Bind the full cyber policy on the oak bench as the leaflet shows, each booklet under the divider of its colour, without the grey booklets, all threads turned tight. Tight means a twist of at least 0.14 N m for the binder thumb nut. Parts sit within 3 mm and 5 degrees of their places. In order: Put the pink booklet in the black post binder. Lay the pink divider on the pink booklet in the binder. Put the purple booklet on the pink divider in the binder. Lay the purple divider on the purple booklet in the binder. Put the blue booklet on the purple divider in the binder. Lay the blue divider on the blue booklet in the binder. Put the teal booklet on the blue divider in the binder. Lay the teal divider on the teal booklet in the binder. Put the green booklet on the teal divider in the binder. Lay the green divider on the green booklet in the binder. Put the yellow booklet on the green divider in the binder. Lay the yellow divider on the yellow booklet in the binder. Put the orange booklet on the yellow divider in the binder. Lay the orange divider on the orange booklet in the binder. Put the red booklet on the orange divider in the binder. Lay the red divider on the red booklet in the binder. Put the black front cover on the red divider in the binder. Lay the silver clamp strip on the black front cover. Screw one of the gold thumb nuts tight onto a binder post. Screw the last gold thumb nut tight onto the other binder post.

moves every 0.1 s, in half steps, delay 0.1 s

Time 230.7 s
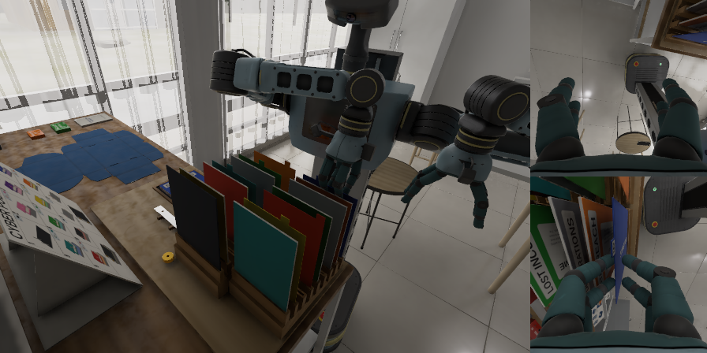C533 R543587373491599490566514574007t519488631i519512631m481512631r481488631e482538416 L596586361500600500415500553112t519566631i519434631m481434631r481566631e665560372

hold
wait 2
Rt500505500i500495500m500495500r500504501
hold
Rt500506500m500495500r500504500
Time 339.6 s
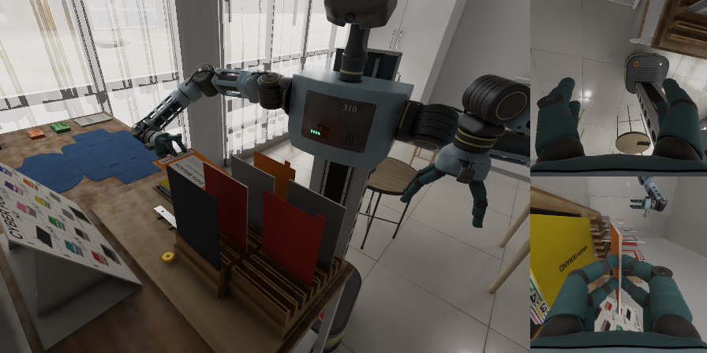C533 R435611447575499434501400502000t518494630i519508630m481507631r481494630e451566510 L596585361500600500415500553112t519566631i519434631m481434631r481566631e665560372

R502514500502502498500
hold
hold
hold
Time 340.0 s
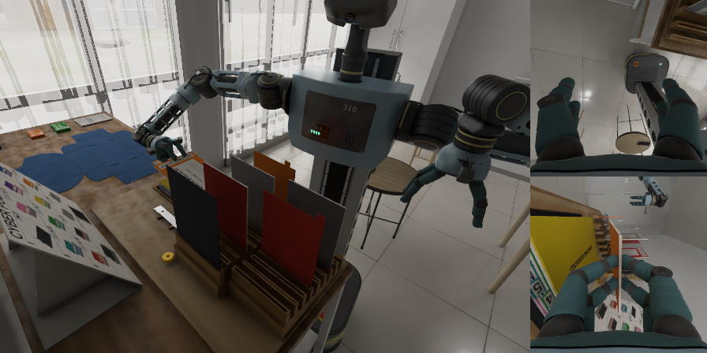C533 R435614447574499433499400501000t518494630i519508630m481507631r481494630e449568508 L596585361500600500415500553112t519566631i519434631m481434631r481566631e665560372

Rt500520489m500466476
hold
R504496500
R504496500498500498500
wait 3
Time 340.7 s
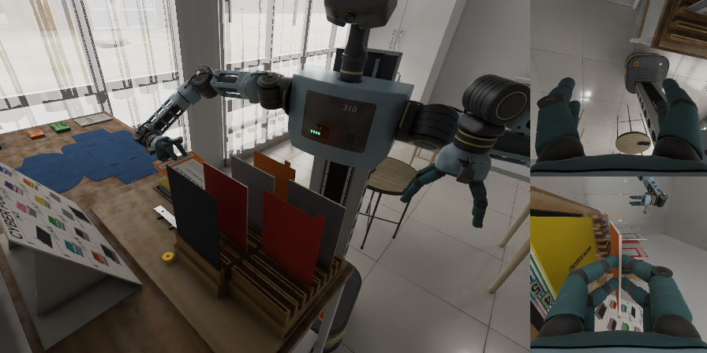C533 R435614447574498433498400501000t518494630i519507630m481507631r481494630e449568508 L596585361500600500415500553112t519566631i519434631m481434631r481566631e665560372

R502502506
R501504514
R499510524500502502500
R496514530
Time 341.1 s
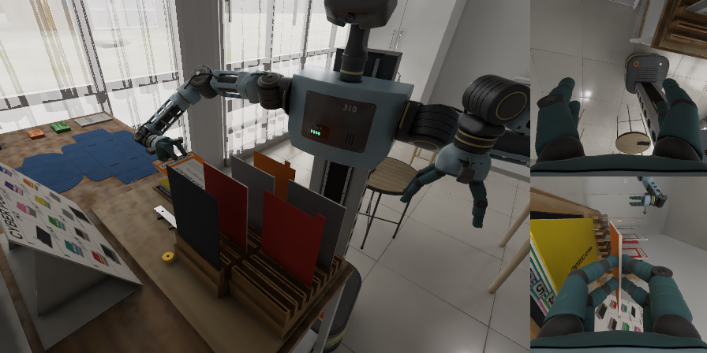C533 R435614448574498433498400501000t518494630i519507630m481507631r481494630e449568508 L596585361500600500415500553112t519566631i519434631m481434631r481566631e665560372

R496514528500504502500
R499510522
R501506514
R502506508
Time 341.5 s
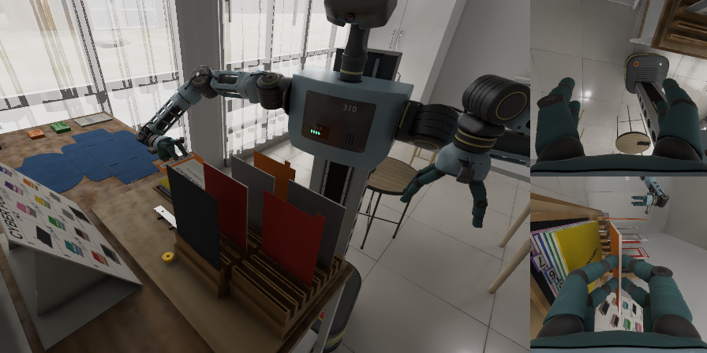C533 R434617452573499432499400501000t518494630i519507630m481507631r481494630e450568508 L596585361500600500415500553112t519566631i519434631m481434631r481566631e665560372

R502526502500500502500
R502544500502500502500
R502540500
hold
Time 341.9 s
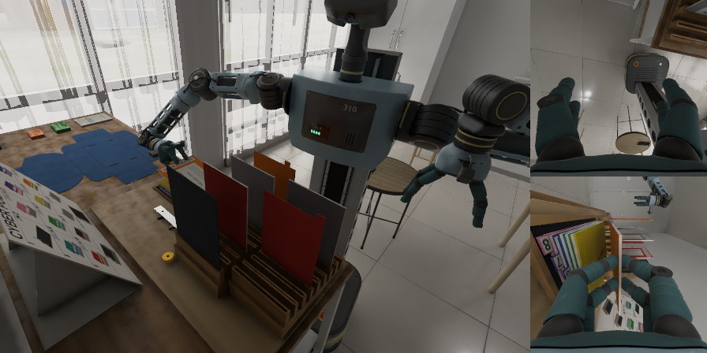C533 R434622453573500432500400501000t518494630i519507630m481507631r481494630e448570506 L596585361500600500415500553112t519566631i519434631m481434631r481566631e665560372

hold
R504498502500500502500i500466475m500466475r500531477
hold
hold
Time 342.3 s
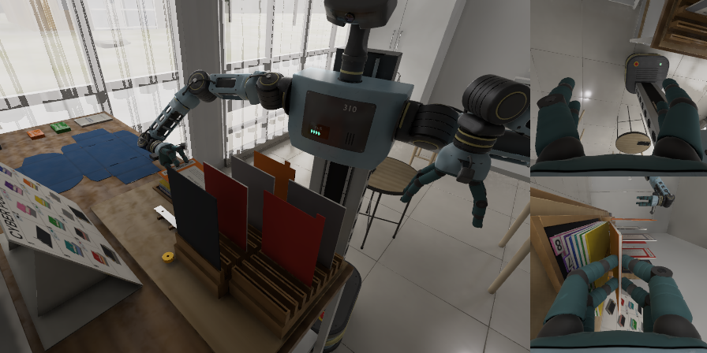C533 R434624453573501432501400500000t518494630i519507630m481507630r481494630e448571504 L596585361500600500415500553112t519566631i519434631m481434631r481566631e665561372

Rt500515493i500473483m500473483r500525485
Rt500505498i500490496m500490496r500509496
Rt500499500i500501500m500501500r500499500
Rt500497500i500502500m500502500r500497500
Rm500502499
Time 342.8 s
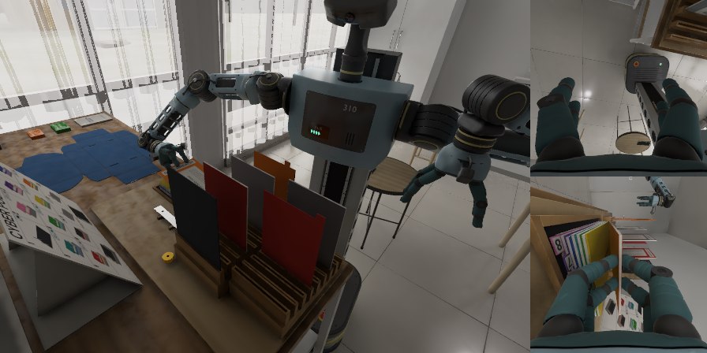C533 R434624453573501432501400500000t518493630i519509631m481509631r481493630e448571504 L596585361500600500415500553112t519566631i519434631m481434631r481566631e665560372

hold
hold
R502498500504500504500
R502498500508500508500r500501499
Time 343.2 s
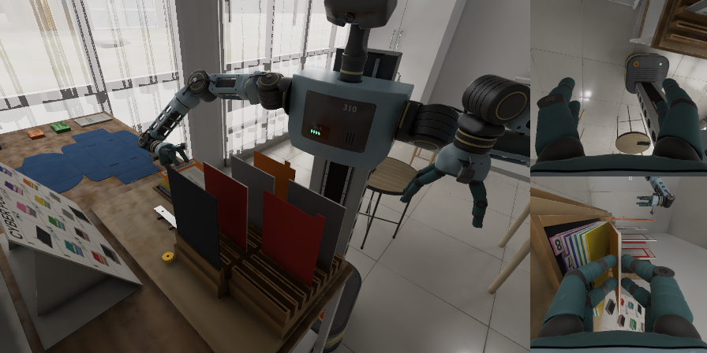C533 R434624453573501432501400500003t518490630i519510631m481510630r481490630e448571504 L596585361500600500415500553112t519566631i519434631m481434631r481566631e665560372

R504498498517498517500
R506498498523498525500
R506496498528498534500
R504496498532500536500e535474556
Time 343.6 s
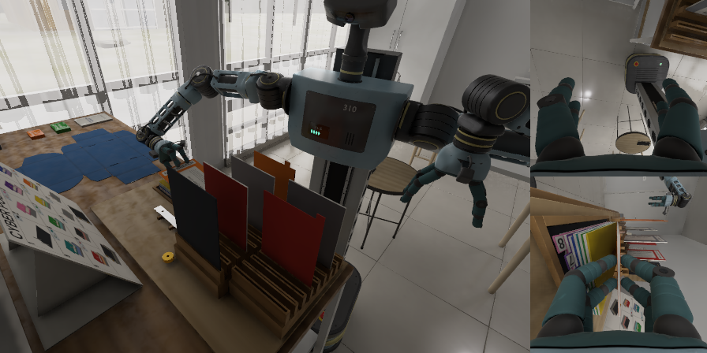C533 R435624452573516433512401490003t518490630i519510631m481511630r481491629e450568508 L596585361500600500415500553112t519566631i519434631m481434631r481566631e665560372

R504496496534500536500
R504496496532500536500r500501500
R500496502528498534500
R491496510524498529500e521488525
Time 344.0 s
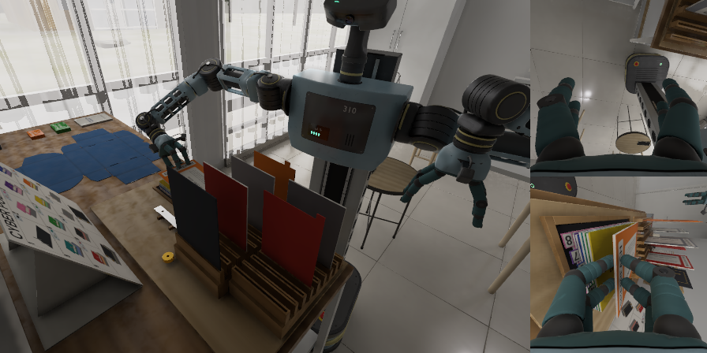C533 R435625452566544440533410470004t518490630i519510631m481511630r481490630e456563517 L596585361500600500415500553112t519566631i519434631m481434631r481566631e665561372

R479496521517498519500t500501499r500501500e511498515
R466494532509500511500i500499499
R466482534504498504500m500499500r500502500
R477468527502494504500m500500501r500501500
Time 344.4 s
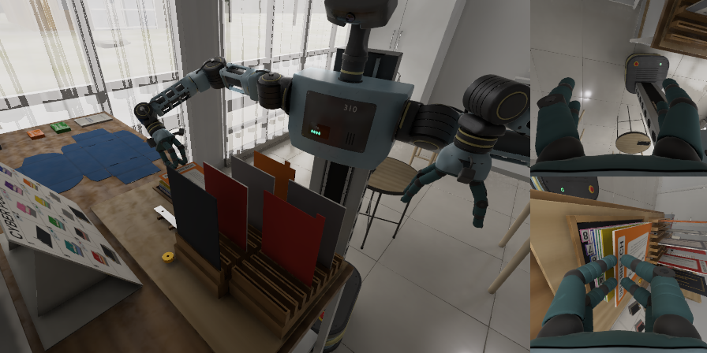C533 R431624456561557445543418462003t518491629i519510630m481511630r481491630e458562520 L596585361500600500415500553112t519566631i519434631m481434631r481566631e665560372

R506446504499486512500t500498501i500501500r500499500
R535432482499476518500i500502501m500501501r500497501
R560426463499464526500t500497502m500501500
R575428454498458530500
